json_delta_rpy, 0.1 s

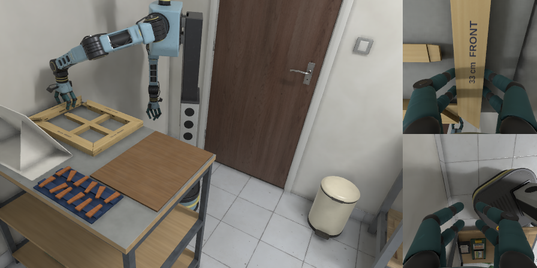R 150 -281 572, 0 0 -100, -83 56 0, 20, tips 19 -18 131, 19 18 131, -19 18 131, -19 -18 131. L 551 197 882, 0 0 -100, 86 -51 0, 39, tips 18 27 130, 19 -28 131, -19 -28 131, -19 27 131. Base. Camera -102 1604 1634, -5 -85 -53, -100 1 8

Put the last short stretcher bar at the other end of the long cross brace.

{"left": {"position": {"x": 0.2, "y": -0.3, "z": -4.2}, "rotation": {"roll": 0.4, "pitch": -0.3, "yaw": 0.0}, "grip": 0.21}}
